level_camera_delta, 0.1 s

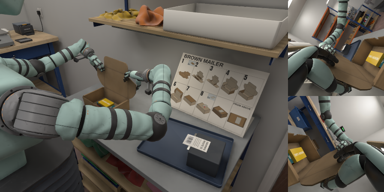R -67 450 845, -33 83 46, -78 -51 36, 55, tips 13 5 105, 18 74 106, 4 73 105. L -250 449 1009, 49 83 -27, -46 51 73, 55, tips 13 -5 105, 18 -72 106, 4 -73 105. Base. Camera 1415, 0 52 85, 100 1 0

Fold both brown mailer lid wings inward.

R499499498496510505494t500504500i500497500m500499500 L498499498494490503476t501476497i500515498m500509499 B500500500
